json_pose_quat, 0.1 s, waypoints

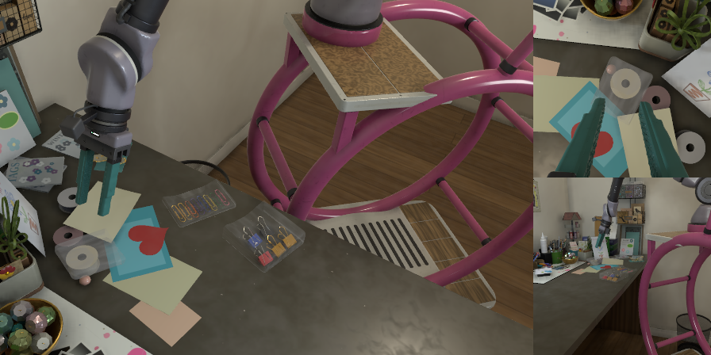R 787 258 882, 26 27 -93, 72 -69 0, 37. Camera 723 881 1498, -26 -69 -67, -96 27 10
{"arm": {"position": [0.787, 0.258, 0.882], "rotation": [0.077, -0.903, -0.383, -0.176], "gripper": 0.037}}

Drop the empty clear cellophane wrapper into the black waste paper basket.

{"arm": {"position": [0.800, 0.265, 0.862]}}
